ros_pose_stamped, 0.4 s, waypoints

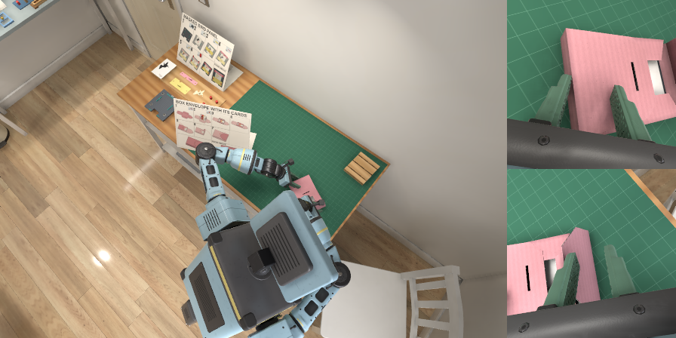R 499 163 903, 60 0 -80, 0 -100 0, 30. L 483 339 854, 59 -40 -70, -33 -91 24, 45. Base. Camera 113 -145 2399, 12 39 -91, 91 -42 -6
right_pose: {position: {x: 0.4988, y: 0.1632, z: 0.9033}, orientation: {x: 0.949, y: 0.002, z: 0.314, w: 0.002}}
right_gripper: {position: 0.0299}
left_pose: {position: {x: 0.4833, y: 0.3395, z: 0.8537}, orientation: {x: 0.916, y: -0.116, z: 0.342, w: 0.175}}
left_gripper: {position: 0.0454}
base: {forward: 0.0000, left: 0.0000, turn_left: 0.000}

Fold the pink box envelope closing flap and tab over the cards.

right_pose: {position: {x: 0.4928, y: 0.1488, z: 0.8650}, orientation: {x: 0.950, y: 0.002, z: 0.314, w: 0.001}}
left_pose: {position: {x: 0.4822, y: 0.3401, z: 0.8449}, orientation: {x: 0.920, y: -0.120, z: 0.334, w: 0.169}}
left_gripper: {position: 0.0437}
base: {forward: 0.0001, left: 0.0000, turn_left: 0.000}
